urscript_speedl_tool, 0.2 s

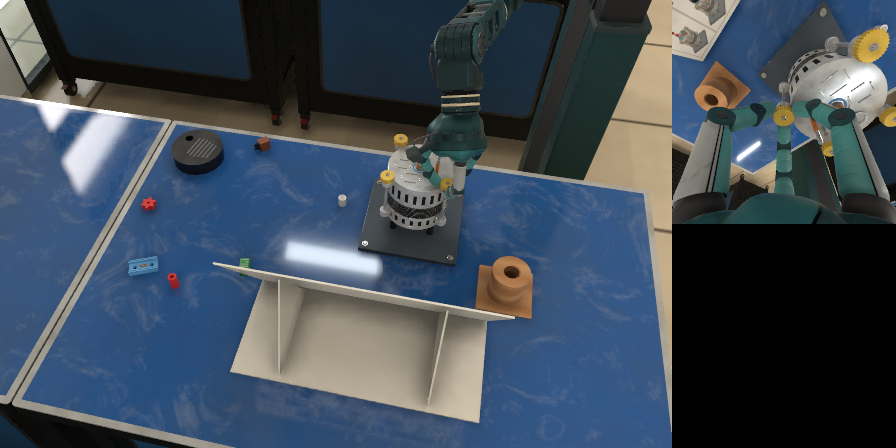R 188 803 739, 0 100 0, -7 0 100, 24, tips 0 -21 151, 18 10 152, -17 10 152. Base. Camera 981, -1 78 63, 100 1 0

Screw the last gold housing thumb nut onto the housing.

speedl(in_tool([-0.001, -0.002, 0.002, -0.01, 0.01, -2.11]), a=5)
rq_move(213)
set_thumb([0.000, -0.012, 0.006])
set_index([0.000, 0.000, 0.000])
set_middle([0.000, 0.000, 0.000])
set_base([0.000, 0.000, 0.00])
